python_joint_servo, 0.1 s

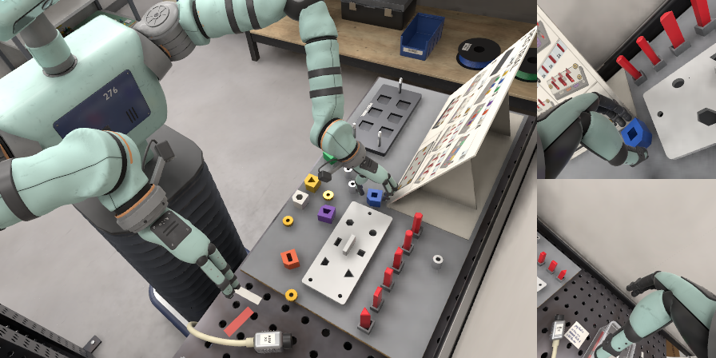R joints 119 59 -92 102 -119 83 -133, 525 -111 366, 0 0 -100, 100 0 0, 81, tips 13 -10 103, 18 89 104, 3 89 105. L joints 91 62 -122 99 55 -52 126, 533 316 44, 0 0 -100, -93 -38 0, 43, tips 13 -12 104, 18 -67 105, 4 -68 105. Torso joints 309. Base. Camera 823 -190 866, -51 38 -78, 75 64 -18
right.servo_j([2.072, 1.028, -1.606, 1.776, -2.085, 1.453, -2.323])
right.gripper.move(0.081)
right.move_thumb(0.013, -0.010, 0.103)
right.move_index(0.018, 0.089, 0.104)
right.move_middle(0.003, 0.089, 0.105)
left.servo_j([1.592, 1.079, -2.126, 1.723, 0.963, -0.905, 2.190])
left.gripper.move(0.043)
left.move_thumb(0.013, -0.012, 0.104)
left.move_index(0.018, -0.067, 0.105)
left.move_middle(0.004, -0.068, 0.105)
torso.move(0.309)
base.move(0.000, 0.000, 0.000)

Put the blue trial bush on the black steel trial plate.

right.servo_j([2.073, 1.028, -1.605, 1.777, -2.085, 1.454, -2.324])
left.servo_j([1.569, 1.069, -2.119, 1.709, 0.940, -0.903, 2.205])
left.move_thumb(0.013, -0.011, 0.104)
left.move_index(0.018, -0.066, 0.105)
left.move_middle(0.004, -0.067, 0.105)
